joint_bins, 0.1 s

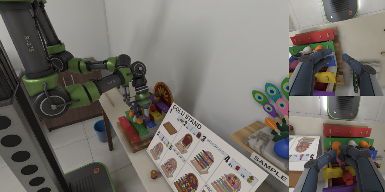R joints -10 -8 106 -31 -98 -94, 413 -200 185, -3 16 -99, -15 98 16, 2, tips 0 -8 144, 12 13 146, -12 9 146. L joints -35 3 93 -30 -105 -75, 421 18 174, -4 -16 -99, 25 95 -16, 23, tips 0 21 145, 12 -20 146, -12 -19 146. Torso joints 817. Base. Camera 142 -745 666, 41 76 -51, 88 -47 -1

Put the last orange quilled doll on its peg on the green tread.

128 128 124 128 131 130 0 128 128 128 128 128 128 128 128 128 128 128 128 128 128 128 48 128 128 128 128 128 128 128 128 128 128 128 128 128
